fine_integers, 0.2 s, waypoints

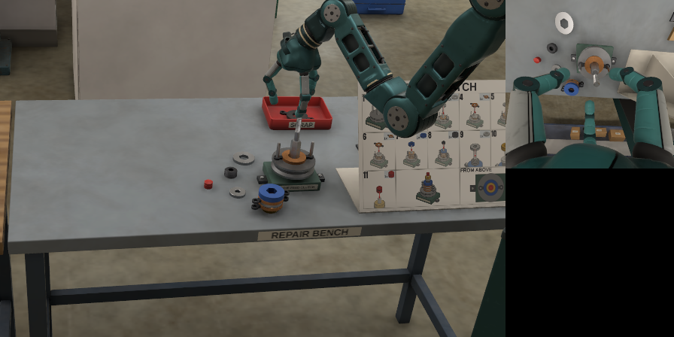R 497 -37 205, 0 0 -100, -94 -35 0, 70, tips 0 -44 153, 37 21 153, -37 21 153. Base. Camera -338 1473 1087, 44 -72 -53, -82 -57 9
49711,-3721,20518,25847,-17850,24,6955,0,-4354,15274,3703,2138,15287,-3718,2147,15259,0,0,0

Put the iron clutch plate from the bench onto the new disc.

54345,-3724,20458,25841,-17829,-38,7010,0,-4332,15271,3741,2145,15292,-3753,2151,15264,0,0,4
